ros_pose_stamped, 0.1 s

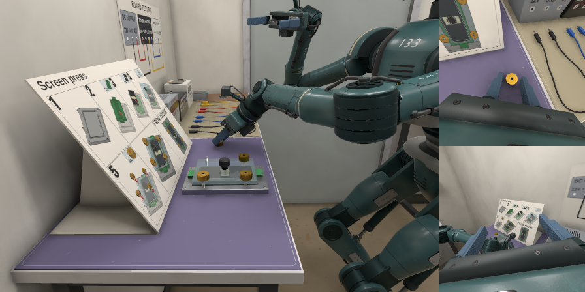R 438 -96 343, 76 65 -7, 65 -75 13, 110. L 580 -15 24, 61 -36 -70, -50 -87 0, 36. Base. Camera 543 748 304, 5 -93 -37, -100 -4 -4
right_pose: {position: {x: 0.4383, y: -0.0960, z: 0.3431}, orientation: {x: -0.668, y: -0.298, z: -0.654, w: 0.195}}
right_gripper: {position: 0.1100}
left_pose: {position: {x: 0.5799, y: -0.0145, z: 0.0235}, orientation: {x: 0.891, y: -0.239, z: 0.372, w: 0.101}}
left_gripper: {position: 0.0358}
base: {forward: 0.0000, left: 0.0000, turn_left: 0.000}

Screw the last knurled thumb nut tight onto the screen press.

right_pose: {position: {x: 0.4383, y: -0.0959, z: 0.3432}, orientation: {x: -0.668, y: -0.298, z: -0.654, w: 0.195}}
left_pose: {position: {x: 0.5856, y: -0.0179, z: 0.0173}, orientation: {x: 0.891, y: -0.239, z: 0.373, w: 0.102}}
base: {forward: -0.0001, left: 0.0001, turn_left: 0.000}
